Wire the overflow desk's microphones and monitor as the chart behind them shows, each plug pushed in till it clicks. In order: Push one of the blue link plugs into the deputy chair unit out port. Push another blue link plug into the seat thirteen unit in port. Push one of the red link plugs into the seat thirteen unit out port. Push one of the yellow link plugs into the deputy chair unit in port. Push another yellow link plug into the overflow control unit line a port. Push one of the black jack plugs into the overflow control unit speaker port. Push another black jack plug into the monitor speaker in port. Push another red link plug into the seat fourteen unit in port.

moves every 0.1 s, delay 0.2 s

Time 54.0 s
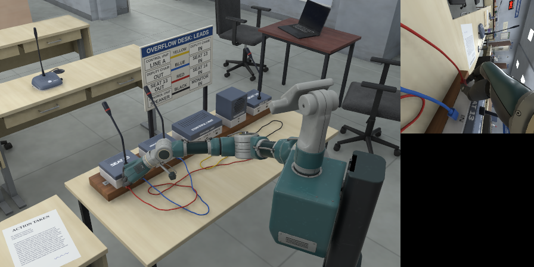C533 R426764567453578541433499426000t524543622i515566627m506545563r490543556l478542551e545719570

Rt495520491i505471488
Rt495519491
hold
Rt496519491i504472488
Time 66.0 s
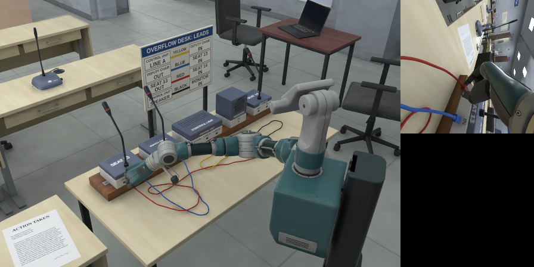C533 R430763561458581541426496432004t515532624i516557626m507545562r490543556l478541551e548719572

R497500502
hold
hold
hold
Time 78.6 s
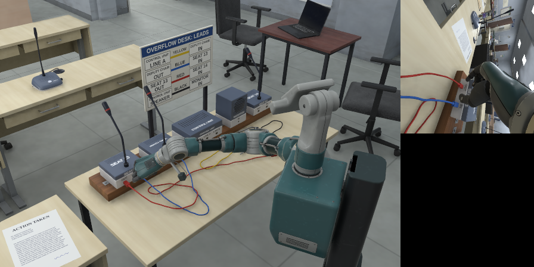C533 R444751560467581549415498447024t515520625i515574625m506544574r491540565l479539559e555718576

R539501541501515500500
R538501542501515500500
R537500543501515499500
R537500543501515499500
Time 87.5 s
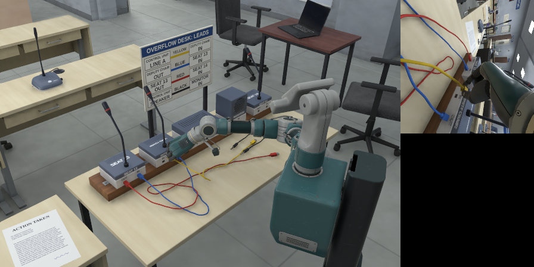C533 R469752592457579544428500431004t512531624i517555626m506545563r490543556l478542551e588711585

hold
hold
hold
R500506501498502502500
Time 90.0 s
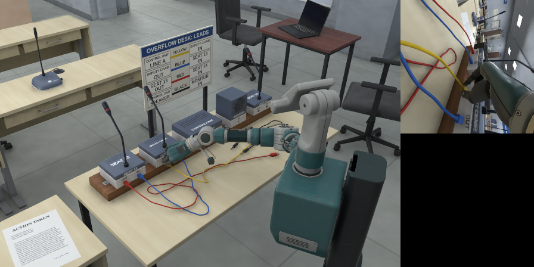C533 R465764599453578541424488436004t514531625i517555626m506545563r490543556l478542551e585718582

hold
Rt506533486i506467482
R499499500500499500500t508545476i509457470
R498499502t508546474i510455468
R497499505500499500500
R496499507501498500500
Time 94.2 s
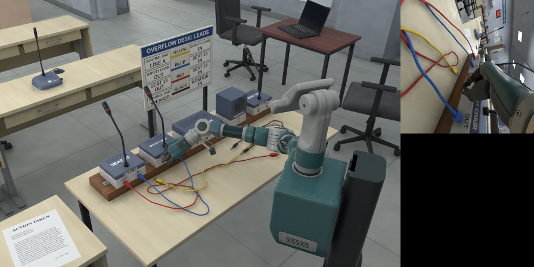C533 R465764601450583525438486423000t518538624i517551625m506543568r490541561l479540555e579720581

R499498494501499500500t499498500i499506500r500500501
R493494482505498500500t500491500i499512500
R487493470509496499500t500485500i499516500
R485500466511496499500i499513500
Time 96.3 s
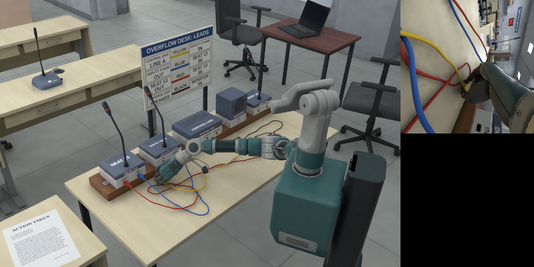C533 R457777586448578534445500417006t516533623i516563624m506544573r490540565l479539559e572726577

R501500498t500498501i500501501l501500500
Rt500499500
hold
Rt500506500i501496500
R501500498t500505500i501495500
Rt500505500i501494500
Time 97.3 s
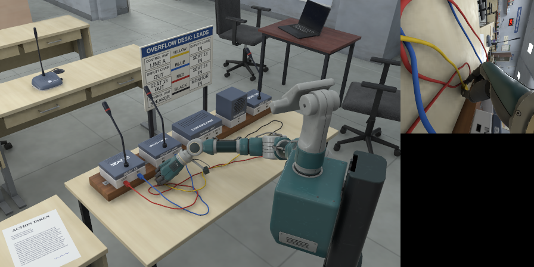C533 R458777585448578534445500417004t515534625i515562627m506544575r490540566l479539559e574726577

R501496499t503526490i505474489
R501491499m500500497r500500497e500494504
R501485499m500500497r500500497l501501498
R500484499m500500497l501501498
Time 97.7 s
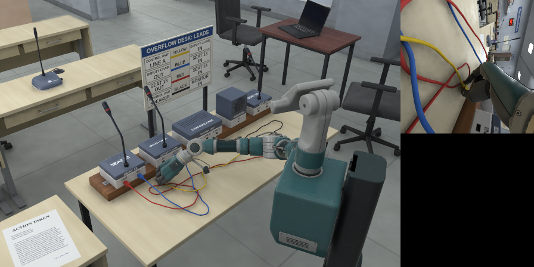C533 R458777585449579534445500417002t515535624i516559626m506544572r490540563l479539557e574725577

Rm500500497r500500497l501501498
Rm500500497l500500498
Rm500500497r500501497l500500498
hold
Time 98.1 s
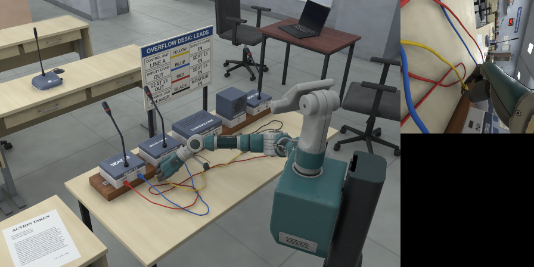C533 R458773585449579535445500417002t515535624i516559626m506544568r490540560l479540554e574723579

R501495498t503526490i505474489m500500497r500501498l500501498
R503478497t503527489i505473488r500501498
R507459497500501500500m500500497
R514452502500505500500i505472488m500501498r500501499l500501499
R520459508500509500500r499501499
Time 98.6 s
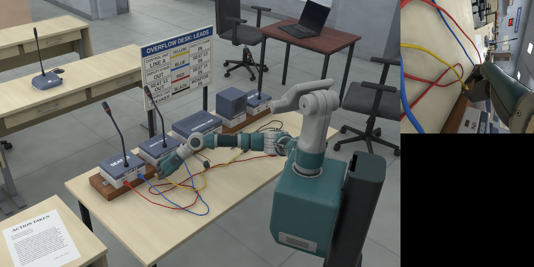C533 R459767585449579535445500417002t515535624i516560626m506544564r490541557l478541552e575722580

R523474514500512500500
R522487516499513500500
R515495515499510500500
R507497513500507500500
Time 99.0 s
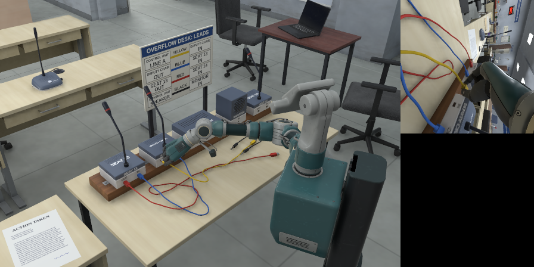C533 R467754589454579541434500425003t514535624i517559626m506545563r490542556l478542551e583714584

R502498508
R501499503
hold
Rt505527489r500501500
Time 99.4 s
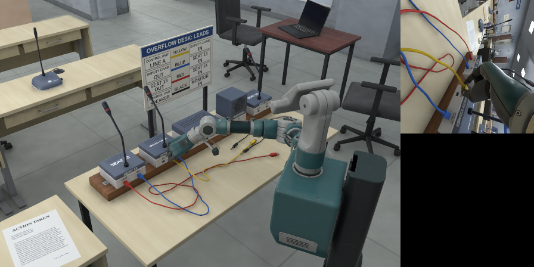C533 R470753594457579544428500430003t514535624i517559626m506545563r490542556l478542551e587712585

hold
R499509500499501503500
R498528503496502507500
R496536506495503508500
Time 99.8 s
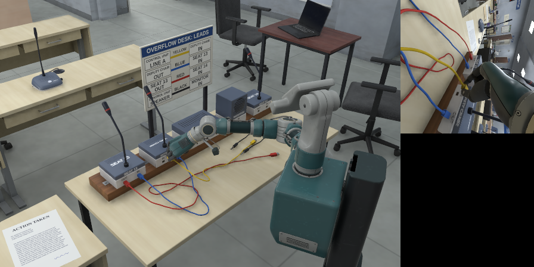C533 R470753594457579544428500430003t515535625i517559626m506545563r490543556l478542551e587711585

R494526508497502506500
R493511506499501504500
R495503504e494502499
R497500502500500500500
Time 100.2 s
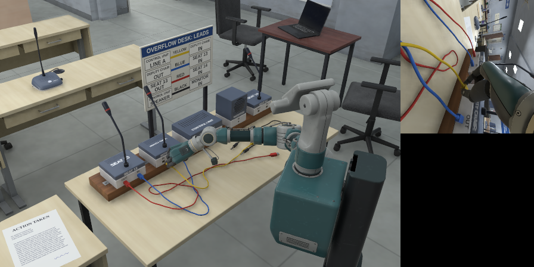C533 R467764597451577541427489433003t515535625i517559626m506545563r490543556l478542551e588717583

hold
hold
hold
R500499500500499500500
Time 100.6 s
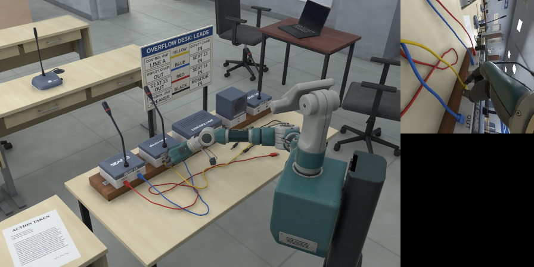C533 R466765598451577541427489433003t515535625i517559626m506545563r490543556l478542551e586717582

R500499501501498499500
R499499501
R499498500
R498499501
R498499501
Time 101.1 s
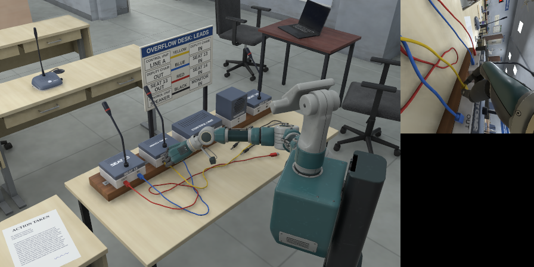C533 R466765599451577541428490432003t515535625i517559626m506545563r490543556l478542551e585718582

Rt505527489
hold
hold
R499499501t505531486i505469485
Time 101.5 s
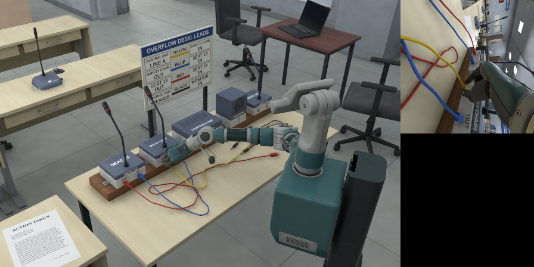C533 R465765599451577541428490432003t515535625i517559626m506545563r490543556l478542551e584718582

R497499503t506532485i506468484
R496499505
R496498505i506468484
R498498505
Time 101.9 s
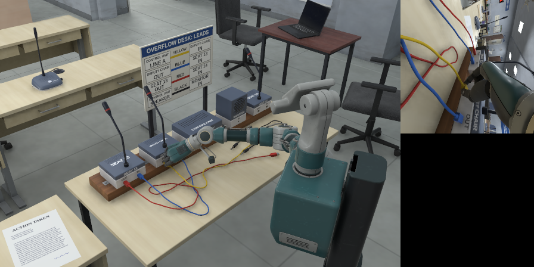C533 R465765600451577541428490432002t516535624i516559626m506545563r490543556l478542551e583718582

R499499504
hold
hold
Rt503531486
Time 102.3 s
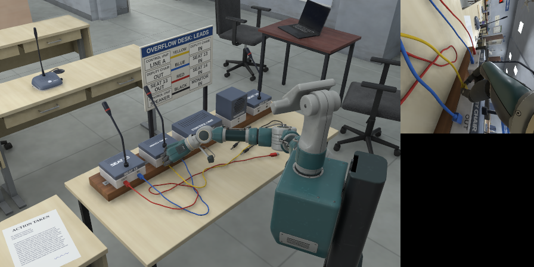C533 R464765600451577540428490431002t517535624i516559626m506545563r490543556l478542551e582719582

R500499499500500500500
hold
hold
hold
R501499498
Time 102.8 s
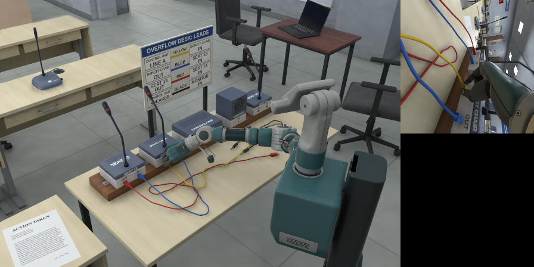C533 R464765600451578540428490431002t516535624i516559626m506545563r490543556l478542551e582719582

hold
R500499499500500500500
hold
hold
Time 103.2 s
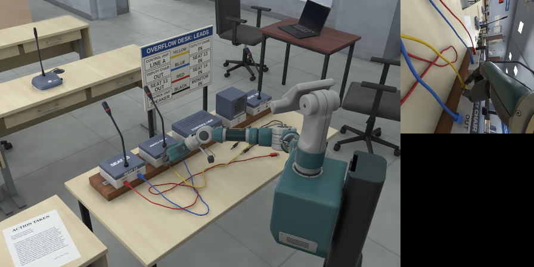C533 R464765600451577540428490431002t516535624i516559626m506545563r490543556l478542551e583718582

R501499498
hold
hold
hold
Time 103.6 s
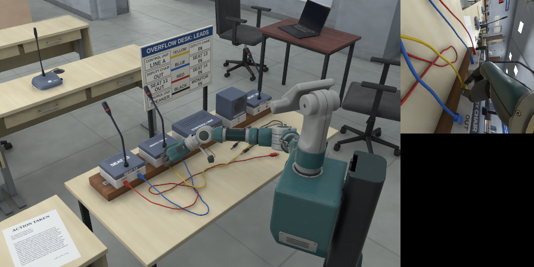C533 R464765600451578540428490431002t516535624i516559626m506545563r490543556l478542551e583718582

Rt502521492i504478491
Rt501505499i501495499
R500499498t500499500i499501500
Rt500499500i498501500
Rt500498499i499501499
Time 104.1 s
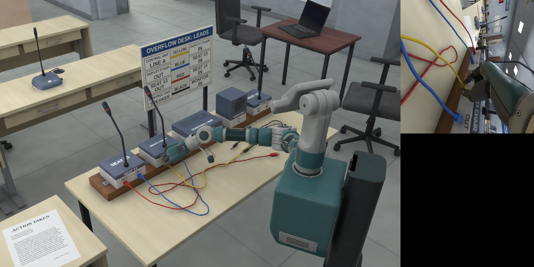C533 R464765600451577540428490431003t516534625i519560627m506545563r490543556l478542551e583718582

Ri499502499
Rt499495500i498505499m500500502r500499502l500499501
Rt499496500i498504499m500498506r500500504l501497503
Rt499498500i499502500m500499504r500499503l500499504
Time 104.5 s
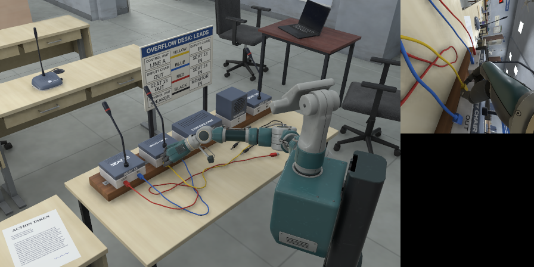C533 R464765600451578540428490431007t516532624i516562626m506545563r490543556l478542551e583718582

R501499499i500499500m500499507r500498506l500499503
Rt500501500l500501504
Rm500500505r500500503l501499504
R501499498r500500502l501499504
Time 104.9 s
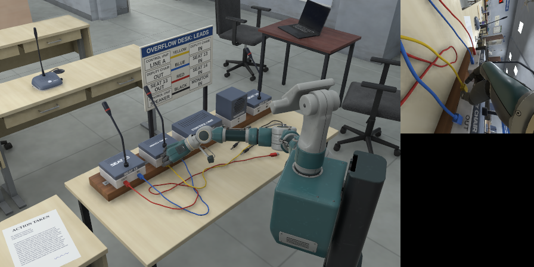C533 R464765600451578540428490431011t515528624i515566626m506544568r490541560l478540555e583718582

R504500497501501501500m500500502r500500502
R507500495m500500502
R510500491r500500501
R509500489r500500501
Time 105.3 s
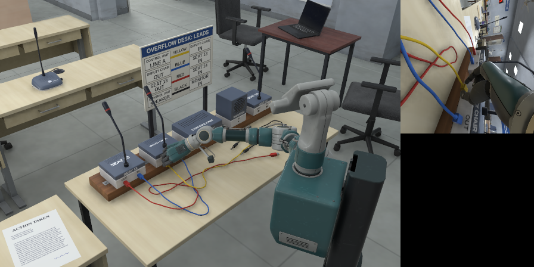C533 R464765600451577540428490431010t515529624i515565626m506543573r490540565l479539559e583718582

R506500493
hold
R501499498
hold
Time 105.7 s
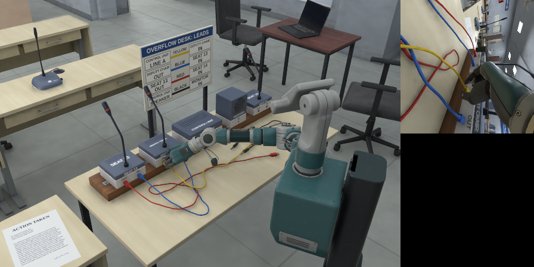C533 R467765597451577541428490432010t515529624i515565626m506543574r490540566l479539560e587717582

Rt500501500i500498500
Rt500505500i501494500
hold
Rt500505500i501494500
Rt500504500i501494500
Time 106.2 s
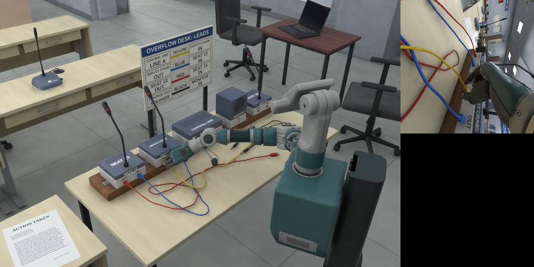C533 R468765597451577541428490432008t515530624i515563626m506543574r490540566l479539560e587717582

Rt500504500i501494500
Rt500504500i501494500
Rt499505500i500494499
Rt500505500i500499499
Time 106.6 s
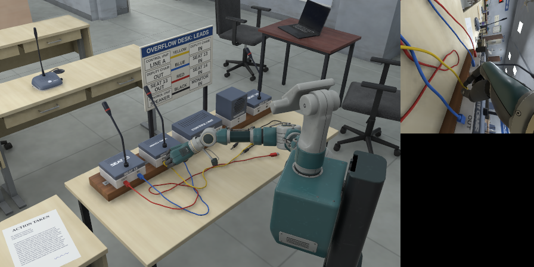C533 R468765597451577541428490432000t515536624i517555626m506543574r490540566l479539560e587717582

Rt500505500
R500499500t500507498i501492498m500500499
R499499501t500509497i501489497m500500497r500500498l500501498
R497499503r500500497
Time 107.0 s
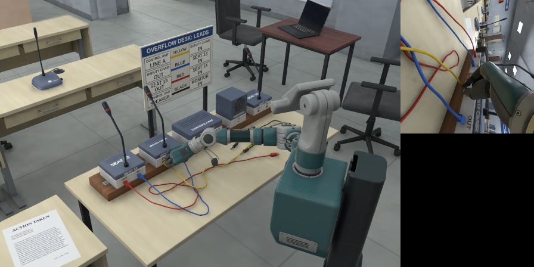C533 R468765597451577541428490432000t515539625i517552626m506543574r490540566l479539560e587717582

R496499504m500500497l501500497
R495499506t500510497m500500498r500500497l501500498
R494499508i502491497m500500498r500501498
R495500506t500511497i502492497l500501499
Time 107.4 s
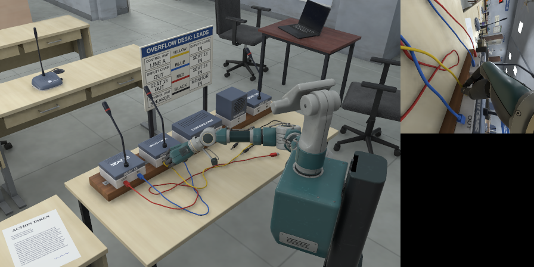C533 R467765597451577540428490432000t516539625i517550625m506543571r490540564l479540557e587718582

R495499506t500512496i502490496m500500498r500501498l500501499
R495503508t500514495i501489495l500501498
R495502505t500506498i499499499m500500501r500500501l500499500
Rt501515495i501489496m500500501r500500501l500499501
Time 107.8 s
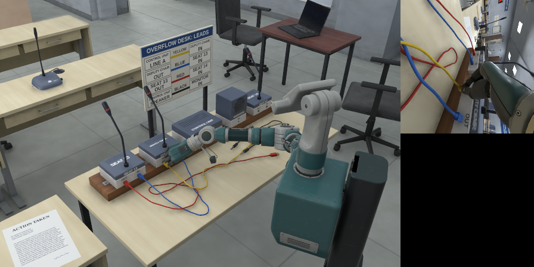C533 R466764600451577541428490432000t516539625i518549625m506543569r490541561l479540556e584718582

R502497496t502517494i503486495m500500499r500500499l500500499
R504498492t502517494i503484494m500500497r500500497
R504500492t501511496i500489496m500500497l501501498
Rt500504499i495498499m500500499r500500499l501500500
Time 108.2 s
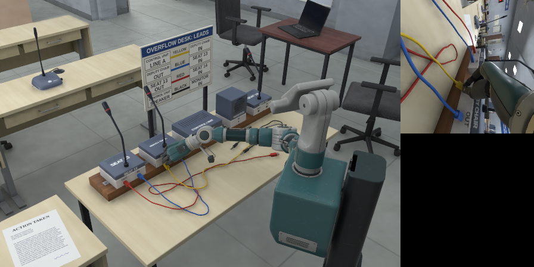C533 R464765601451577541428490432000t515541625i518551626m506544569r490541561l478540555e583719582

Rt501502500i497500500m500500503r500500503l501499502
Rt502507498i501495499m500500505r500500504l500499504
Rt502515495i502487495m500500502r500500502l500500501
Rt502516494i502485494m500501498r500501498l500501499
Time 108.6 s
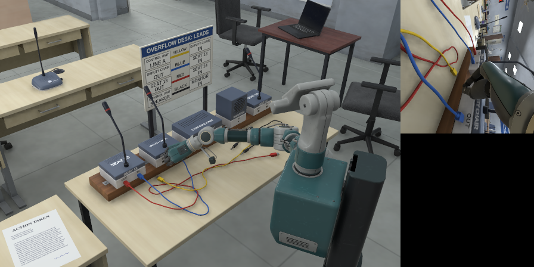C533 R465765600451577541428490432000t514540625i517551625m506543567r490541560l479540554e585718582

Rt503512495i502489495r500500498l500500498
Rt502500498i500501499m500500501r500499501l500500501
Rt502486500i499515501m500499505r499500503l500500503
Rt501482500i498520501m500500506r499501504
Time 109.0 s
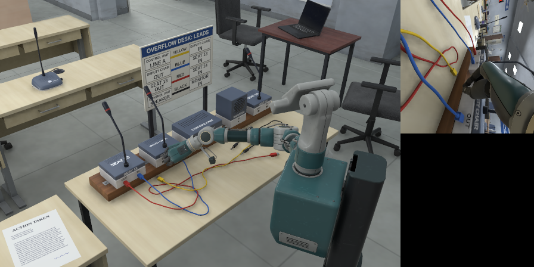C533 R465765600451577541428490432000t513541624i517551625m506544568r490541560l478540555e584718582

Rm500500502r500500502l500500502
Ri499508500m500500502r500500502
hold
Rr500499501l501499501
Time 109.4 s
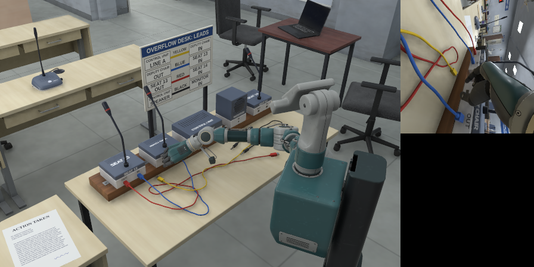C533 R465765600451577541428490432017t515525624i515570626m506544573r490541564l478540558e584718582

Rr500499501
Rt500501500
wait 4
R499499499501500497500
R495500499504499492500
R494500499505499492500
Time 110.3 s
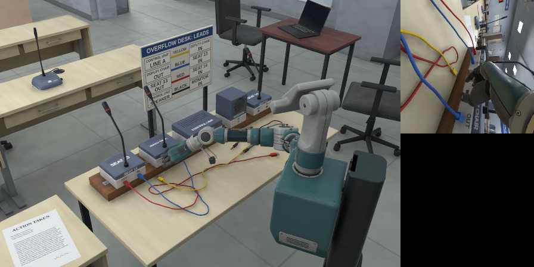C533 R465765600451577541428490432018t515524624i515570626m507543574r490540566l479539559e584718582

R497500499503500495500
hold
hold
hold
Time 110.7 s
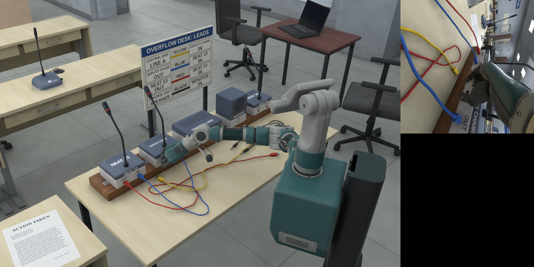C533 R464766600457579544428499431018t515524624i515570626m507543574r490540566l479539559e580717582

R495499487501497500500
R490502475501493500500
R487514468501491500500
R489526470501492500500
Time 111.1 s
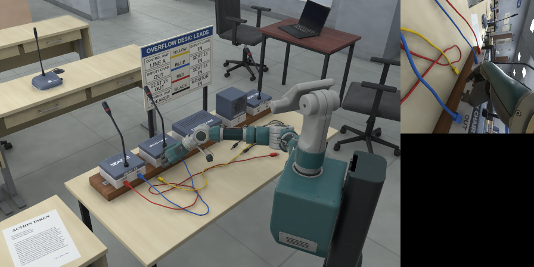C533 R464766599457579544428500430018t515524624i515570626m507543574r490540566l479539559e580717582

R494528480500495500500
R498521491
R501513499
R501508499
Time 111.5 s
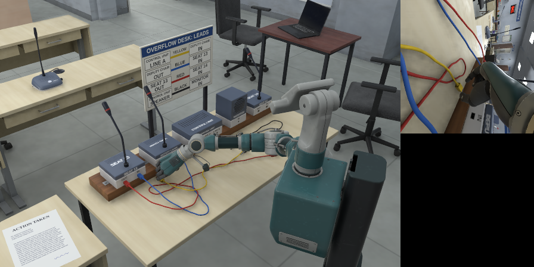C533 R459774588453579540436500423018t515524624i515570626m507543574r490540566l479539559e575723579

R501504498
R500501498
hold
hold
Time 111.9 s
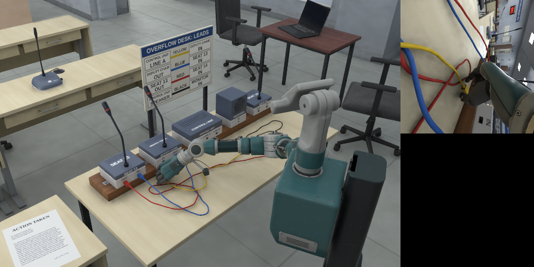C533 R459778588452579539436500423018t515524624i515570626m507543574r490540566l479539559e575724578

Ri500500499
R501500500t500504500i500494499
R502499500i500495500
R502498501t501504500
Rt501504500i501495500
Ri501494500
